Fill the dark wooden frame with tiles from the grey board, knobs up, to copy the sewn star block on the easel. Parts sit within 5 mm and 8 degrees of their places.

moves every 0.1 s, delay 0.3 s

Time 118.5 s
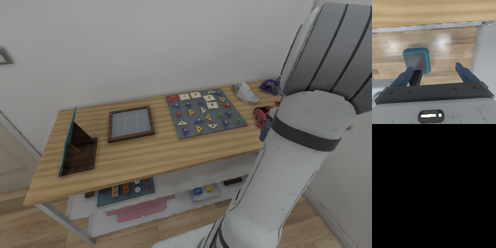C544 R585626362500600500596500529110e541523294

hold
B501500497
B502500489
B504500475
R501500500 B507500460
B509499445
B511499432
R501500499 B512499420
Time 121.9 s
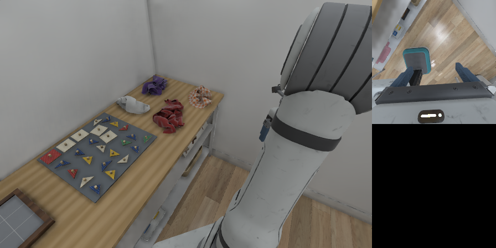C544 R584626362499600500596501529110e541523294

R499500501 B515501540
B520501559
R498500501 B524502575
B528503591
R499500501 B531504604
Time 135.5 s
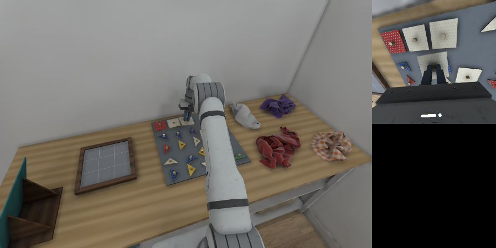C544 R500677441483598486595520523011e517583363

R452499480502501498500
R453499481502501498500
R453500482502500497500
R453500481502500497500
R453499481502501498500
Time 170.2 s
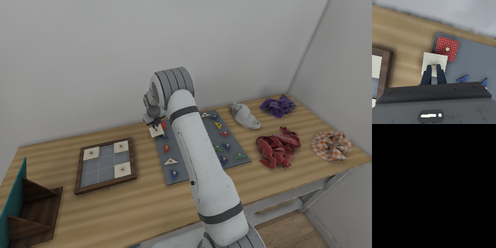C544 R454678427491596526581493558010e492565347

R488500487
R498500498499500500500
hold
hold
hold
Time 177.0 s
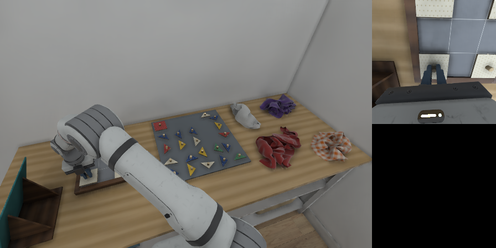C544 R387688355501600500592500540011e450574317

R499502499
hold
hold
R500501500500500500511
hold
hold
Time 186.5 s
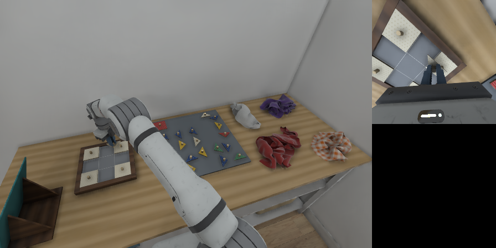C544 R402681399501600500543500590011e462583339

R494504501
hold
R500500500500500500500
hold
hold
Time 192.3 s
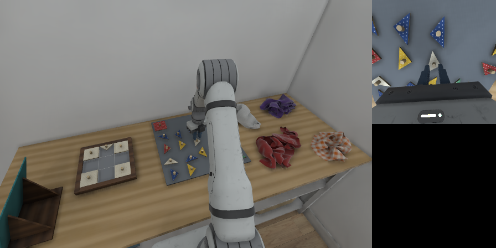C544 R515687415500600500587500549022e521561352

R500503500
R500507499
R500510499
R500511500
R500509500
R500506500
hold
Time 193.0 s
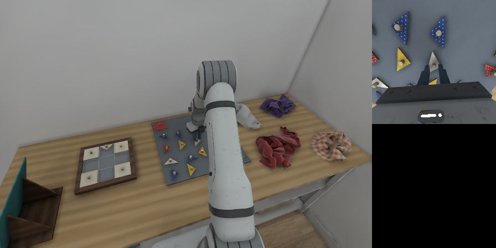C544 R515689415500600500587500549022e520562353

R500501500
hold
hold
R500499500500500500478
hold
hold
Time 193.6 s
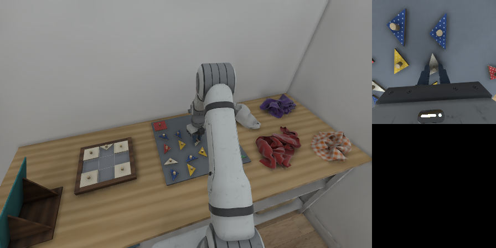C544 R515692415500600500587500549022e520564354

hold
hold
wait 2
R500496500
R500491500
R498484499
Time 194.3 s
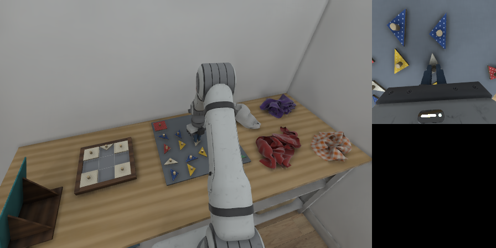C544 R515692415500600500587500549010e520564354

R493480497
R483478494500499500500
R472480491
R460485488500498500500
R452491485
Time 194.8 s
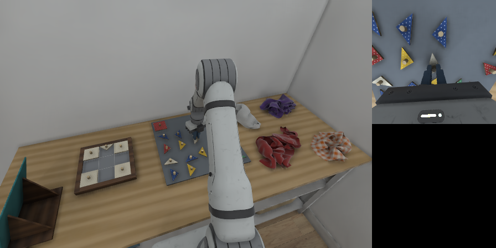C544 R513685414500600500587500549010e520560351

R448496483499498500500
R447498484
R447500484500498501500
R447500483
R447500483500499501500
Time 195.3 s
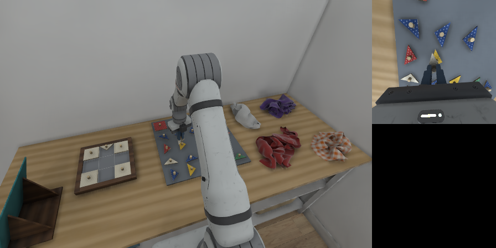C544 R492680408501600500586499552010e508555345

R446500484500498500500
R447500484
R447499483500498501500
R447499483
R447500484500499500500
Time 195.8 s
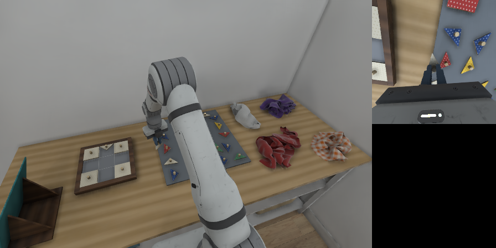C544 R460680398501600500584499555010e492555340

R447500484500498500500
R447500483
R447500483500499501500
R447500484500498501500
R447500484
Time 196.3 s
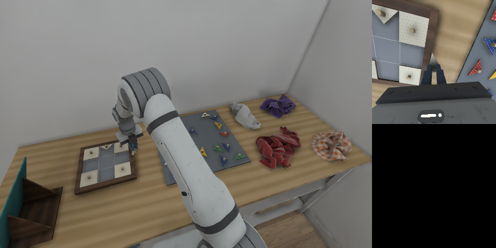C544 R432679389501600500582499557010e477560335

R447500483500499500500
R447501483500498500500
R448503484
R449506485500498501500
R453508485
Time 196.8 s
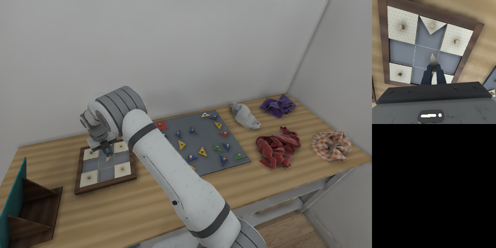C544 R406679381501600500581500559010e462569329

R462508488500499501500
R473507492500499500500
R485506495500499500500
R494504498
R499501500
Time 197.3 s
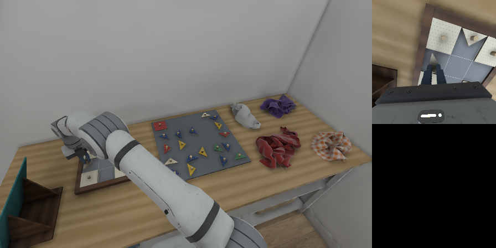C544 R379683372500600500579500561010e449585325

hold
hold
hold
R500503499
R500507499500499500500
R500509500
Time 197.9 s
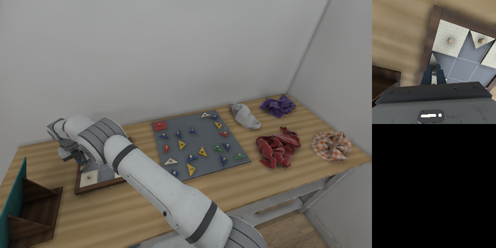C544 R376685371500600500579500562010e447590324

R500509500
R500506500
R499504500
R499503500
R499503499
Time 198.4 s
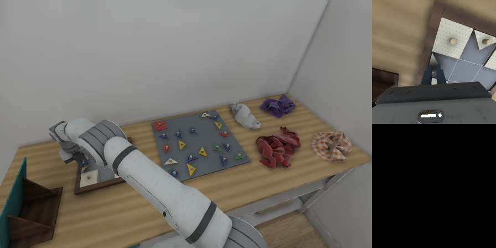C544 R376688371500600500578500563010e446592325

R500502499
hold
hold
R500501500500500500511
hold
hold
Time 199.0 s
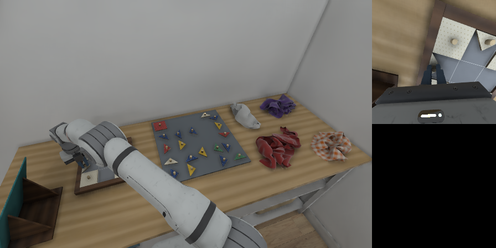C544 R375690371500600500578500563010e446593325

hold
hold
R500496500
R500492500
R500487500
R501485500
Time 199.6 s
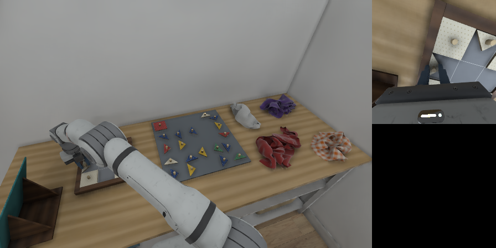C544 R375690371500600500578500563021e446593325

R505483503501502501500
R512484508501503501500
R523488515501504501500
R533493521501505501500
R540496526502505501500
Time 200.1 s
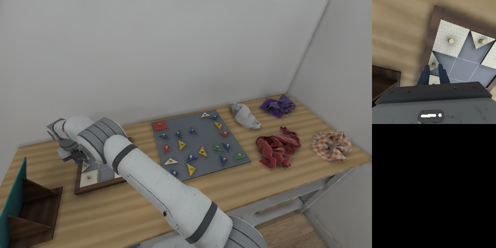C544 R376684372500600501579500562021e448588324

R544498529502505501500
R546499530502505501500
R547500531502505501500
R547500530502505501500
R546499530502505501500
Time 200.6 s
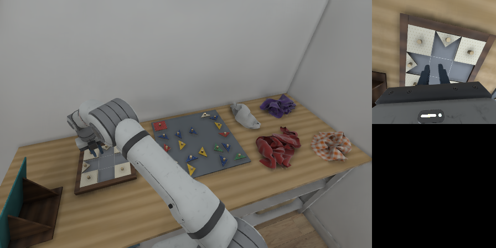C544 R394680384498600503584500555021e458576330

R546499530502505501500
R547499530502506500500
R547500530502506500500
R546500530502505501500
R546500530502505501500
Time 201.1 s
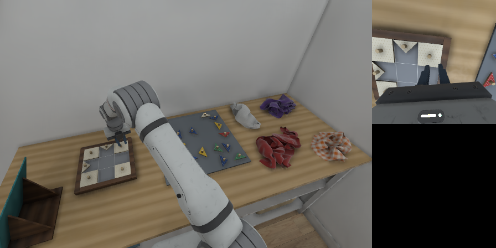C544 R419680400495600507589501546021e471569337

R546499530503505501500
R546499530502505500500
R547500530502506500500
R547500530502506500500
R546500530503505500500
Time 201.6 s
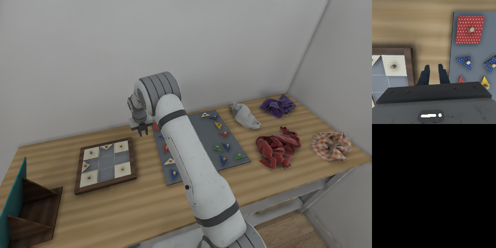C544 R444680417495599512593501537021e485567345

R546499530503505500500
R547499530502505501500
R547499530502505501500
R547500530502505500500
R546500530503505500500
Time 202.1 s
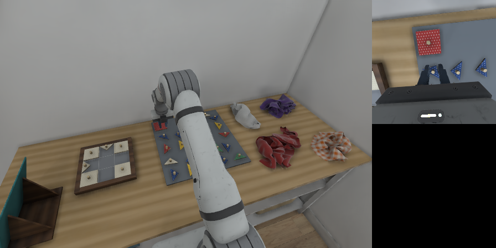C544 R469680433496599516596500528021e498569352

R546500530503505500500
R547500530502506500500
R547500530502506500500
R547502531503505500500
R546503530503505500500
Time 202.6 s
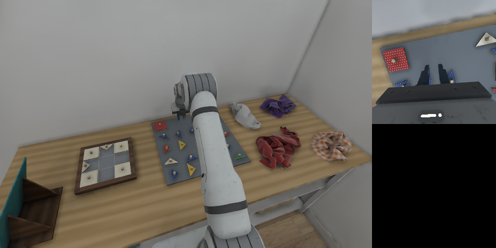C544 R495680450496598520598500519021e511575359

R545506529503505500500
R542509527503506500500
R534510521502505500500
R524509515502504500500
R513507509502503500500
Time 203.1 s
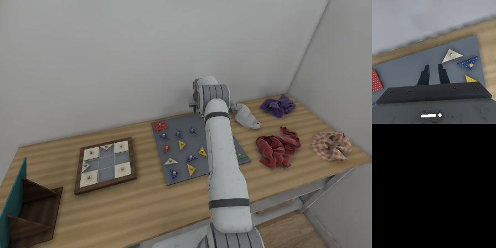C544 R520681466498597525600500509021e524589366

R505505504
hold
hold
hold
hold
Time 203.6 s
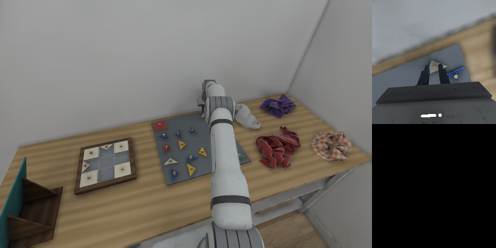C544 R531686473499596527600500502021e530601369

R500504500
R500508501
R500510501500501500500
R500511500
R500508500
R500506500
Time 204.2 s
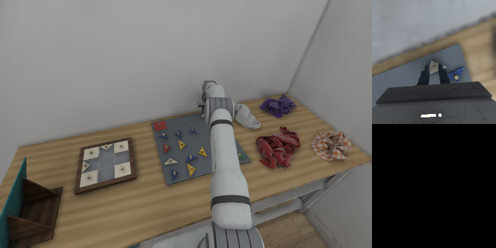C544 R531688474499596527600500502021e530602369

hold
hold
hold
R500500500500500500478
hold
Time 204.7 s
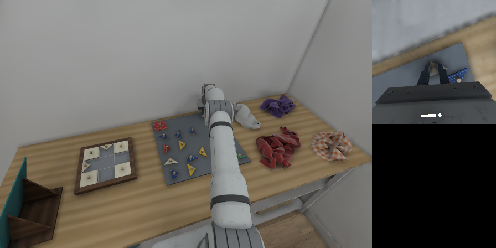C544 R531692474499596527600500501021e530605370

hold
hold
hold
hold
R500497500
R500493499
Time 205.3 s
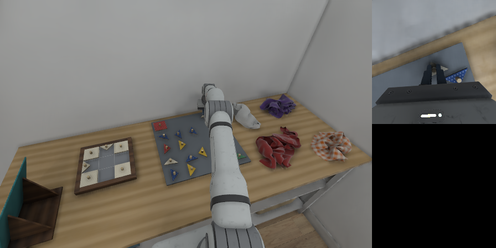C544 R531692474499596527600500501010e530605370

R499487498500499500500
R497482497500497500500
R490479493500493500500
R482479486500489500500
R472481479500486500500
R464487472500485500500
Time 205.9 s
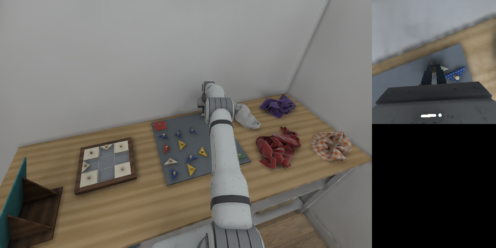C544 R531687473499596528600500503010e529601369

R459493468499485500500
R458497467499485500500
R458499467500485500500
R458500467500485500500
R457500466499484500500
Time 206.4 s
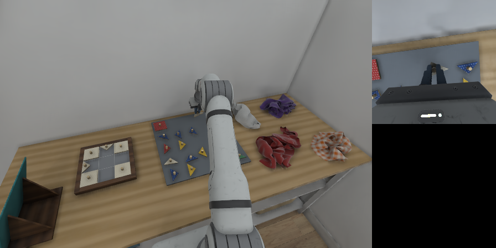C544 R515679461492596527596500528010e523580363

R458500467499484500500
R458499467500485500500
R458499466500485501500
R458500466499485501500
R458500467499485500500
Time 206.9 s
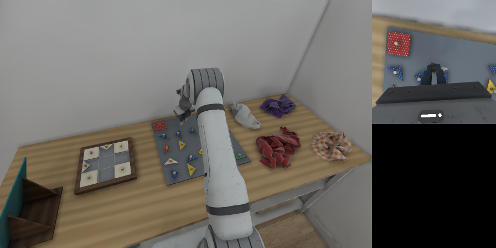C544 R494679445486596524586500552010e513568356

R458500467500484500500
R458499467500484500500
R458499466500485500500
R458500466500485500500
R458500466499485500500
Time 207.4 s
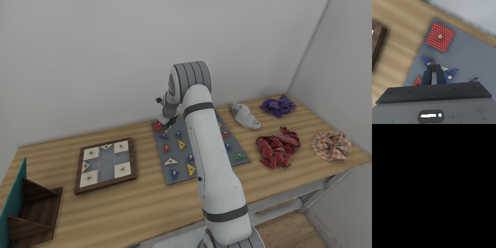C544 R471679427480596519567500574010e502561348

R458500467499485500500
R458500467500484501500
R459502466500484501500
R460504467500485500500
R461506469499485500500
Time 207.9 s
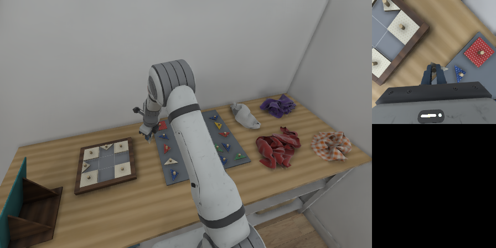C544 R446679407476596511541500591010e491558341

R466507473499485500500
R475507479500486500500
R484507486500489501500
R492505493500494501500
R498503498500497500500
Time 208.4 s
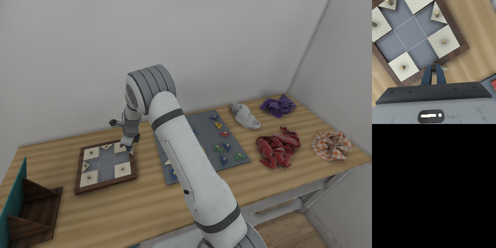C544 R425682390473596503513500599010e480559335

hold
hold
hold
R500503500
R500507500
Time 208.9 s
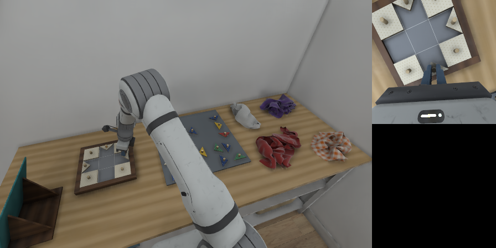C544 R421684386473596501502500600010e477561335

R500509500
R500508500
R500506500
R500504500
R501503501
R501503501
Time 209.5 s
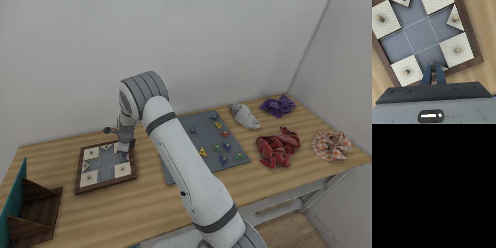C544 R421687386473596501502500600010e476563336

hold
hold
hold
R500500500500500500511
hold
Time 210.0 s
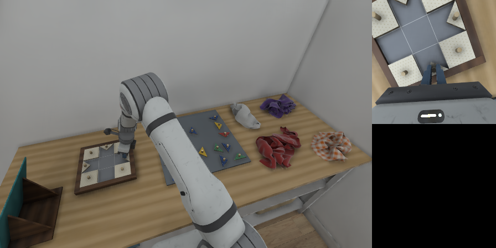C544 R421689386472596501502500600010e475564337

hold
hold
R501498499
R501495499
R500490500
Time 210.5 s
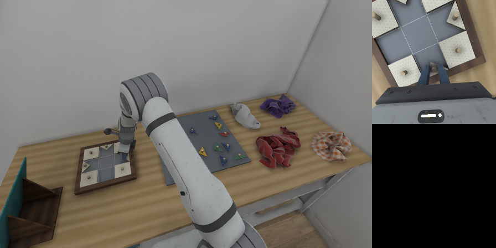C544 R421689386472596501502500600021e475564337

R500486500500501500500
R502483500500503499500
R507483500500507498500
R516486499500511497500
R526491499499515496500
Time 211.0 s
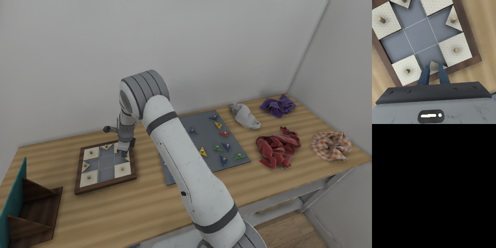C544 R421686386473596501502500600021e476562336

R533495498499516496500
R539498497499517495500
R541499497498517495500
R542500497498517495500
R543501496498516495500
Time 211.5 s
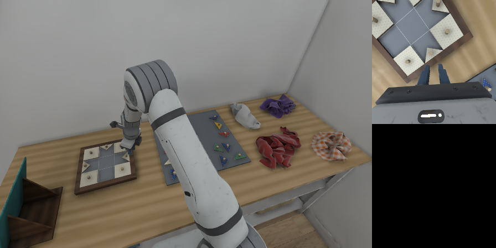C544 R433679385480598506527500596021e481554332

R542500496498516496500
R542501496497517496500
R542503496497517496500
R541506496497517496500
R540509496497516496500
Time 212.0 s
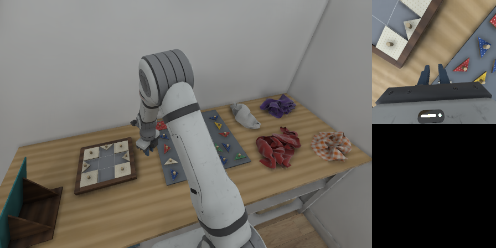C544 R454680384489599507553500585021e490548331

R534511496496516496500
R526512496496515497500
R516510498497512498500
R508507499499507498500
R503504500500503499500
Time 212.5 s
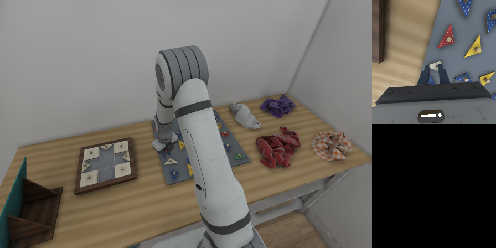C544 R477684382498600502579500562021e498547334

hold
hold
hold
R499504499
R500508499
R500510499
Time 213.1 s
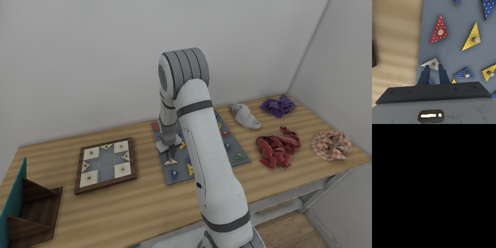C544 R480687381500600500584500554021e499549337

R500510499
R500509500
R500507500
hold
hold
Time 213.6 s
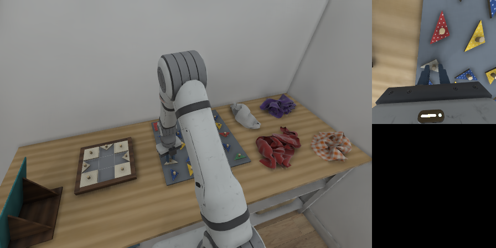C544 R480691381500600500584500554021e498551339

hold
hold
R500500500500501500478
hold
hold
hold
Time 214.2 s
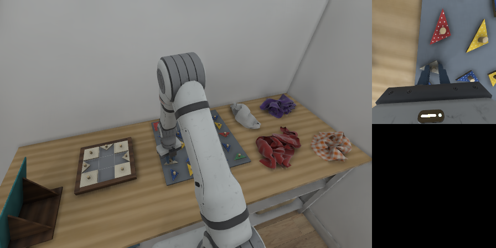C544 R480693381500600500584500554021e498553340

hold
hold
R500499500
R500496500
R500491500
R498485499500499500500
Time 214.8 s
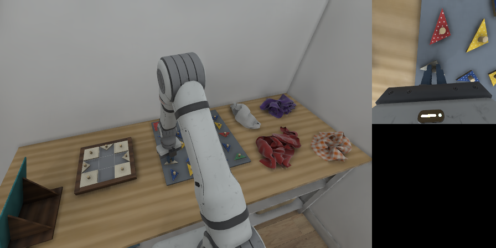C544 R480693381500600500584500554010e498553340

R494480497
R484478494499499500500
R475480491499499500500
R464485489500498500500
R456491486500498500500
